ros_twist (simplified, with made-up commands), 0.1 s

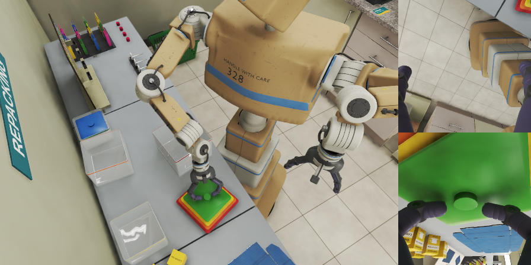R 427 14 878, 32 34 -88, -73 68 0, 38, tips 0 -28 130, 0 27 131. L 300 299 1151, 0 0 -100, 0 -100 0, 126, tips 0 75 146, 0 -74 147. Base. Camera 756 227 1925, -45 -32 -83, -53 85 -4

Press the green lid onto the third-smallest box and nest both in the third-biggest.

right_twist: {linear: {x: -0.004, y: -0.001, z: -0.025}, angular: {x: 0.00, y: 0.00, z: 0.00}}
right_gripper: {position: 0.038}
right_thumb: {thumb_x: 0.000, thumb_y: 0.000, thumb_z: 0.000}
right_index: {index_x: 0.000, index_y: 0.000, index_z: 0.000}
left_twist: {linear: {x: 0.000, y: 0.000, z: 0.000}, angular: {x: 0.00, y: 0.00, z: 0.00}}
left_gripper: {position: 0.126}
left_thumb: {thumb_x: 0.000, thumb_y: 0.000, thumb_z: 0.000}
left_index: {index_x: 0.000, index_y: 0.000, index_z: 0.000}
cmd_vel: {linear: {x: 0.000, y: 0.000}, angular: {z: 0.00}}
